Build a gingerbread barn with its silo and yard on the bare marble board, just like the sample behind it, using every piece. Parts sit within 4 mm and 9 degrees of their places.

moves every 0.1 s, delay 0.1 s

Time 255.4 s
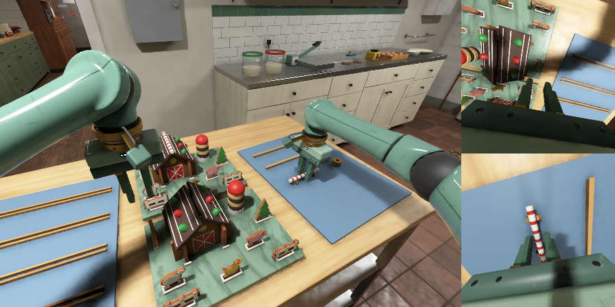C535 R560614384500600499452501588024e592559319 L455575326500600500410500457023e412541271 E474534

R500499499500500500496
hold
R500499500500500500496
hold
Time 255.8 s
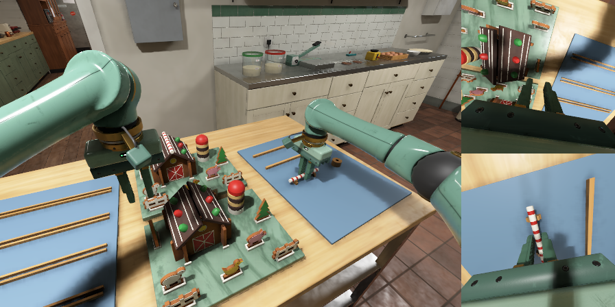C535 R560614384500600499452501588016e592559319 L455575326500600500410500457023e412541271 E474534

R500500499500500500497
R500500499
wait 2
R500491499 L494500493
R498481498500499500500 L486500485
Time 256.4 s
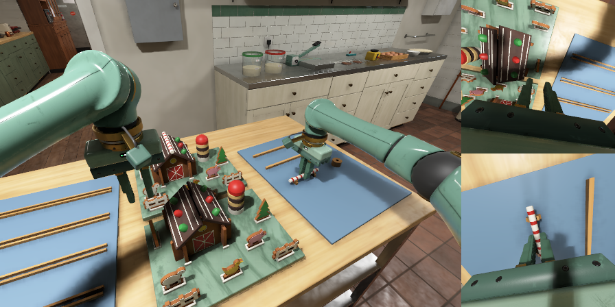C535 R560614384500600499452501588011e592559319 L454575325500600500410500457023e411541270 E474534

R490470492500494500500 L476499476
R480464486500489500500 L469499468
R470462480500484500500 L463499462e458503469
R463464475500480500500 L461499460e460504465
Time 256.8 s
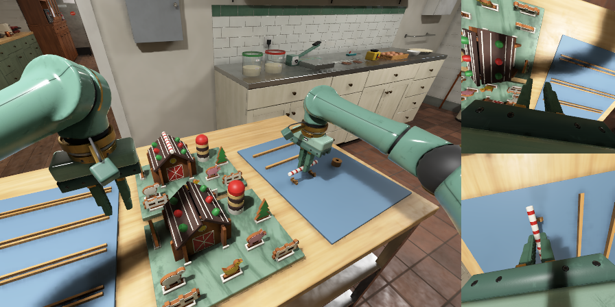C535 R554601380500600500442500582011e593554319 L443575314500600501410500457023e395542260 E474534

R458468471500478500500 L464500464
R456471470499477500500 L471500470498500500500
R454474469499475500500 L479500478
R453476469499474500500 L486499486499500500500
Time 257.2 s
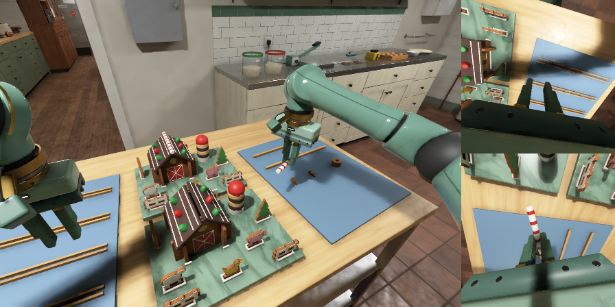C535 R536588368500600500419500558011e588549323 L429576300500600501410500457023e383543247 E474534

R453479468499475500500 L493500492
R453480468500475500500
R452483468500474500500
R452485467500473500500
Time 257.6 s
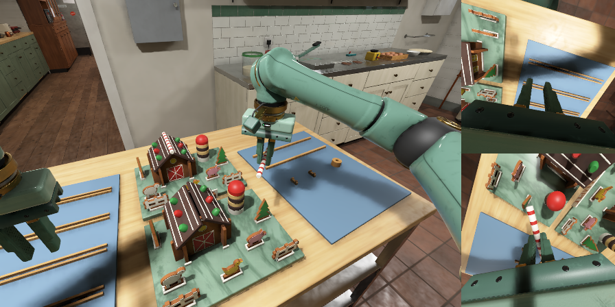C535 R518579356500600500404500528011e580546326 L426576297500600500410500457023e381543245 E474534

R452488467500474500500 L500499500
R451491467499474500500
R452497468499474500500
R455503470500476501500e463496502
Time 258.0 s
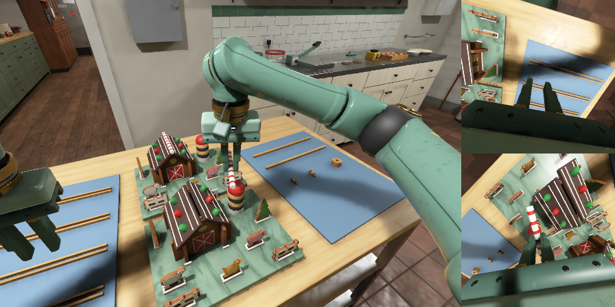C535 R497574342501600500401501488011e564542330 L426575298500600500410500457023e382542245 E474534

R465510476500481501500
R475515482500486501500
R486518490500492501500
R495515496
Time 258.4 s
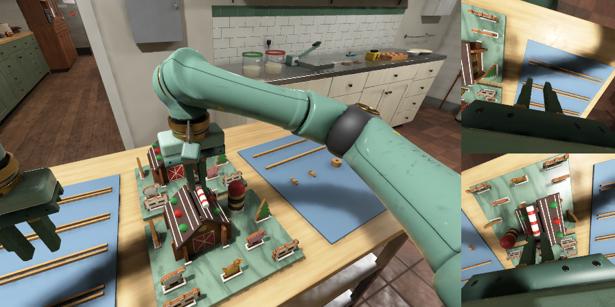C535 R481578332501600500409501460011e550543331 L426576298500600500410500457023e382542245 E474534

R499508499
R500502499
hold
hold
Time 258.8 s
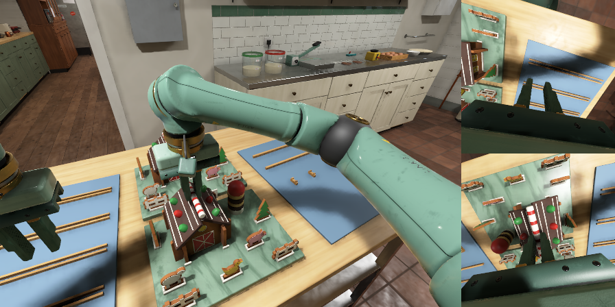C535 R479583331500600500410500457011e549547330 L426576298500600500410500457023e382542245 E474534

hold
R501501500499500500500
R500503500
R500504500
R500504500
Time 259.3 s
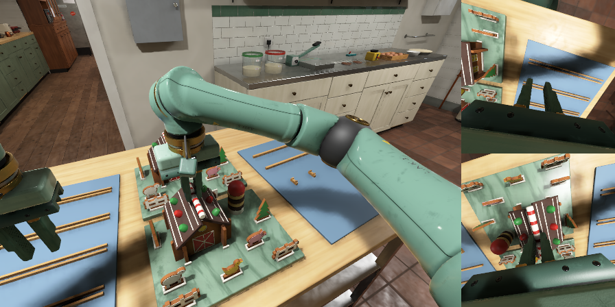C535 R479583331500600499410500457011e549548330 L426576298500600500410500457023e382542245 E474534

R500504500
R500504499500500499500
R501504499
R501504500
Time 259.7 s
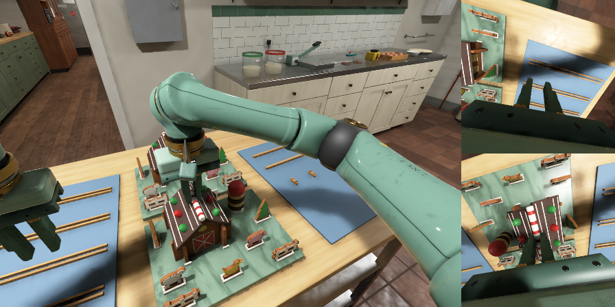C535 R479586331500600499410500457011e549549330 L426576298500600500410500457023e382542245 E474534

hold
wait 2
R500500500
hold
hold
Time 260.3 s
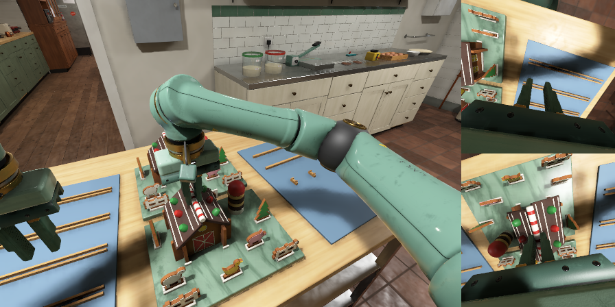C535 R479586331501600499410500457011e549550330 L426576298500600500410500457023e382542245 E474534

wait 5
R500500500500500500513 L500500499500500500540
L500500499500500500540
L500499500500500500540
R500499499 L501499500500500500540
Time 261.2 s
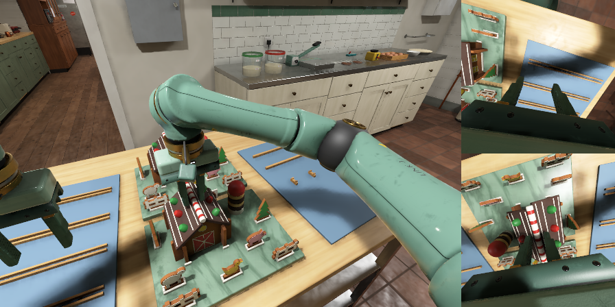C535 R479586331501600499410500457024e549550330 L426576298500600500410500457063e382542245 E474534

L501499499500500500535
hold
R501498499
R501492499 L500500500
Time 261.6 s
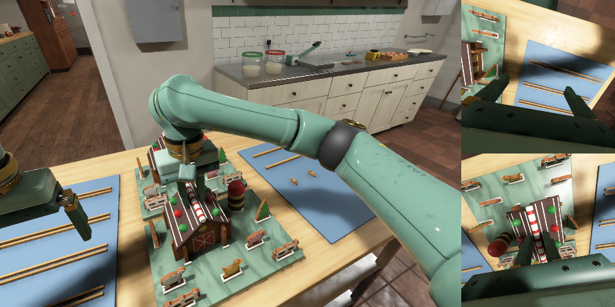C535 R479586331501600499410500457024e549550330 L426575298500600500410500457110e382542245 E474534

R503484501
R509478504
R518475508
R532477514
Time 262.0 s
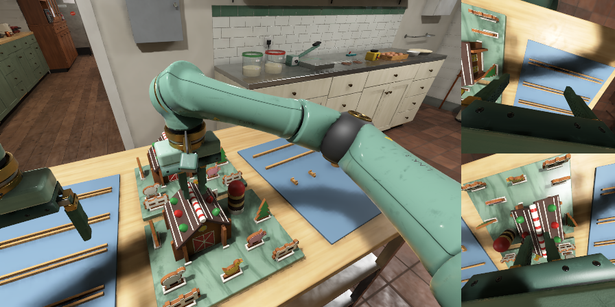C535 R481580332501600499410500457024e551545330 L426576298500600500410500457110e382542245 E474534

R544482520500500500540
R550488523500500500540
R553493525500500500540e548492492
R553497525500500500540e545496490
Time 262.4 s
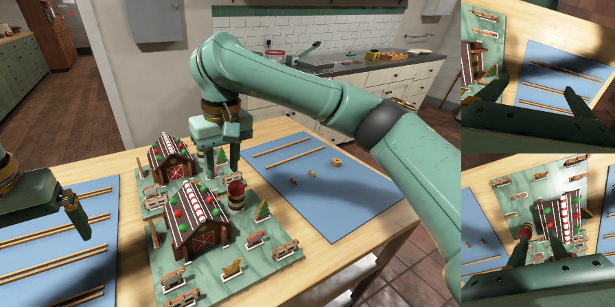C535 R498572340500600500410500457057e566540330 L426576298500600500410500457110e382542245 E474534

R553499525500500500540e542502488
R554502525500500499514
R553503524
R552504524
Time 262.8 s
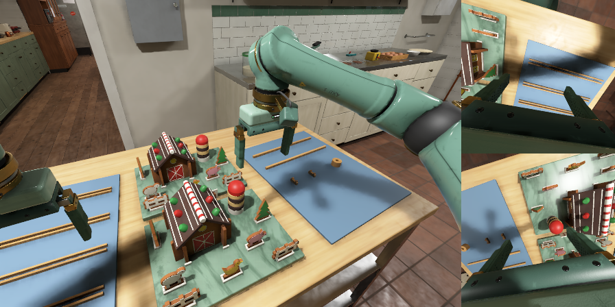C535 R521572351500600499410500457110e585540324 L426576298500600500410500457110e382542245 E474534

R553505525
R551506524501500500500
R548507522
R542506519
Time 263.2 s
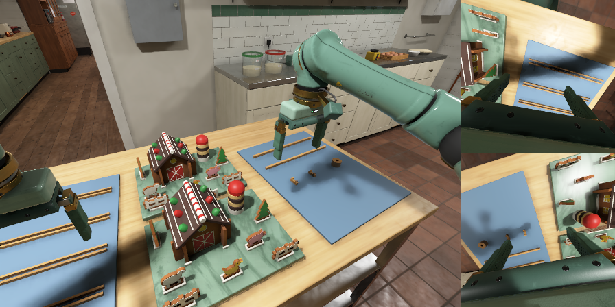C535 R544574362500600500410499457110e597543318 L426576298500600500410500457110e381542245 E474534

R533505516
R523504511
R515502507
R508501503
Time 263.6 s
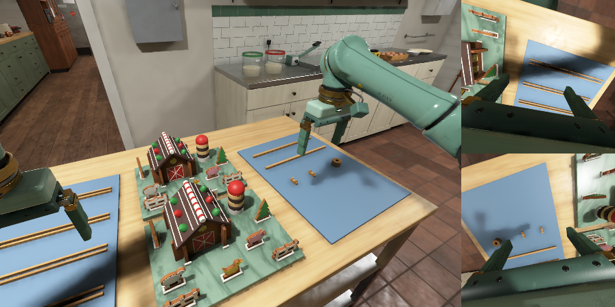C535 R559577369500600500410500457110e602545315 L426576298500600500410500457110e382542245 E474534

hold
hold
R498499499
R493498497499504502500
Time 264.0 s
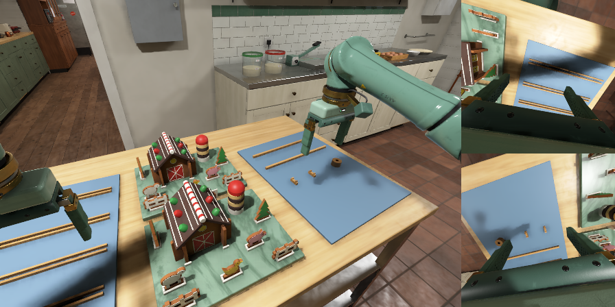C535 R561577370500600500410500457110e602545314 L426576298500600500410500457110e382542245 E474534

R487498493498510504500
R478498489496517506500
R470497486493523509496
R463497483491528510500
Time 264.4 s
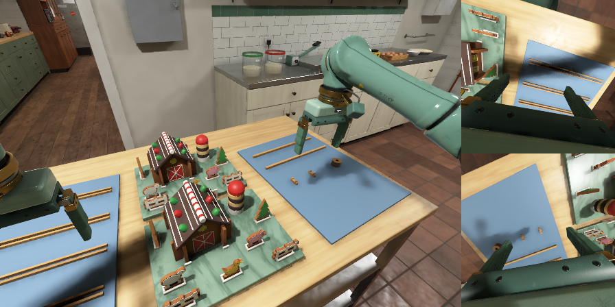C535 R555577367494600497405494471110e601544315 L426576298500600500410500457110e382542245 E474534

R458497480489531510496
R455498479487532510496
R455498479486531510496
R454499478484531510496
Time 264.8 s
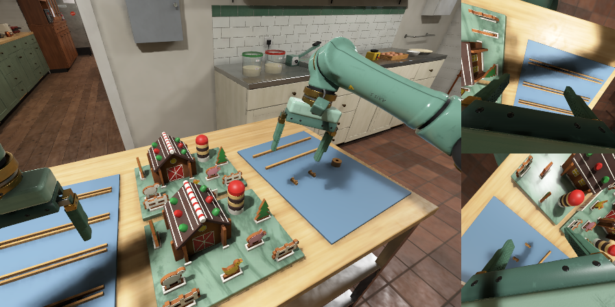C535 R538576359477597488404479518102e599544316 L426576298500600500410500457110e382542245 E474534

R453501478482530509496
R452503478481529508496
R451505477480528507496
R450509476480526506496
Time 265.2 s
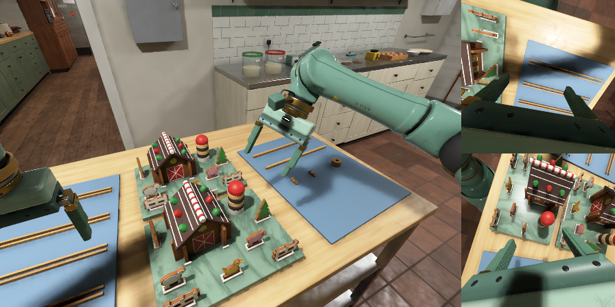C535 R517576350458588480426479564094e596546318 L426576298500600500410500457110e382542245 E474534

R451513477481523505496
R459516481485516504496
R469516485490510503496
R479515489495505502496
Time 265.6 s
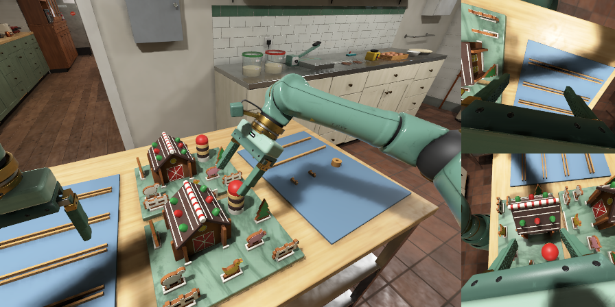C535 R495583340444578473454498589084e589552322 L426576298500600500410500457110e382542245 E474534

R488511494498502501496
R494506497500501501496
R499502499501500500496
R501500500500500500496
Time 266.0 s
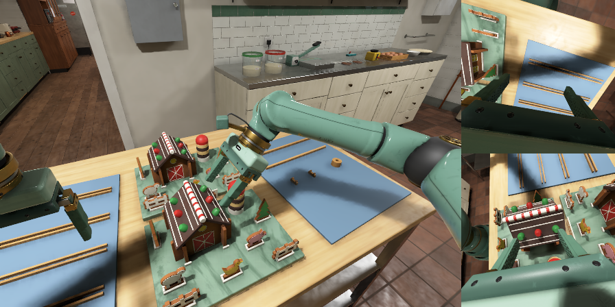C535 R490587338442577472457500590078e587554322 L426576298500600500410500457110e382542245 E474534

R500499500500500500496
R500499499500500500496
R500499499500500500496
R500500500500500500496
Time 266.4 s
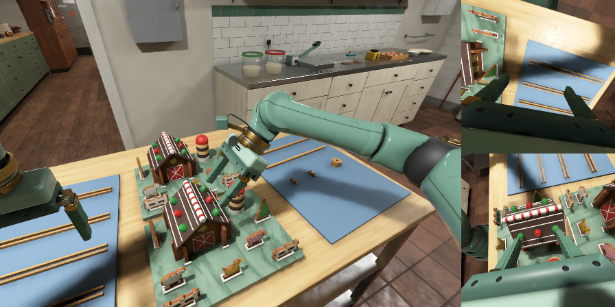C535 R490587338442577472457500590070e587554322 L426576298500600500410500457110e382542245 E474534

R500500500500500500496
R501500499500500500496
R501499499500500500496
R500499499500500500496
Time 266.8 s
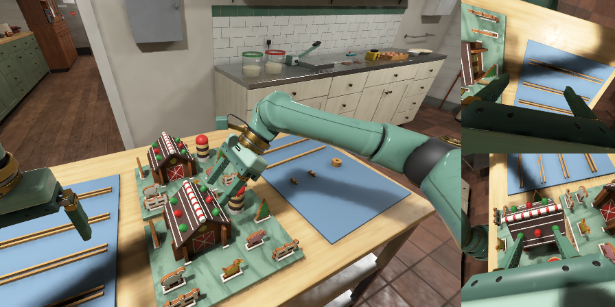C535 R491587338442577472457500590062e587554322 L426576298500600500410500457110e382542245 E474534

R500499500500500500496
R500499500500500500496
R500499500500500501496
R500500499500500501496
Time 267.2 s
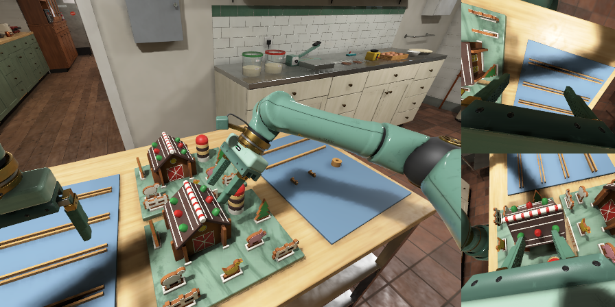C535 R490587338442577472457500590052e587554322 L426576298500600500410500457110e382542245 E474534

R500500499500500500496
R500499499500500500496
R500499500500500500496
R501500500500500500496
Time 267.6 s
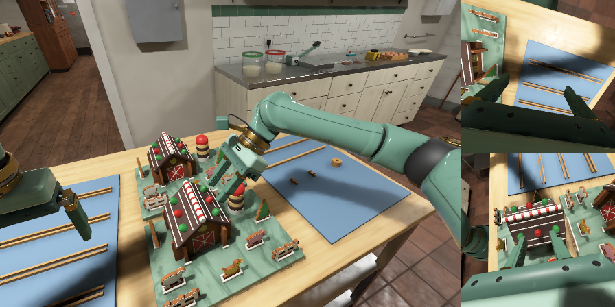C535 R490587338442576472457500590046e588554322 L426576298500600500410500457110e382542245 E474534

R500500499500500500496
R500499499500500500496
R500499499500500500496
R499501499
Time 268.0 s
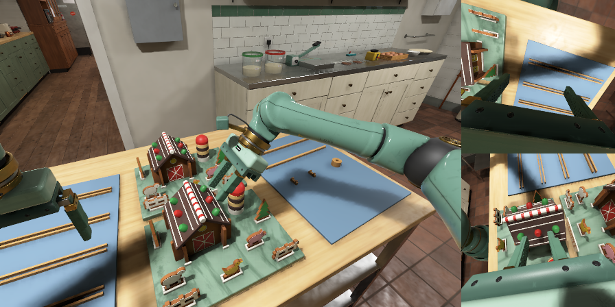C535 R490587338442576472457500590038e588554322 L426576298500600500410500457110e382542245 E474534

R496505497500500500497
R492509496
R492510496500499500497
R494508496
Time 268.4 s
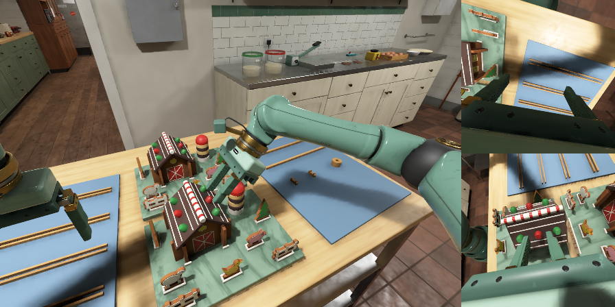C535 R489589337442576472457500590033e586555323 L426576298500600500410500457110e382542245 E474534

R497504497500500500497
R499501499
hold
R500500500500500500497
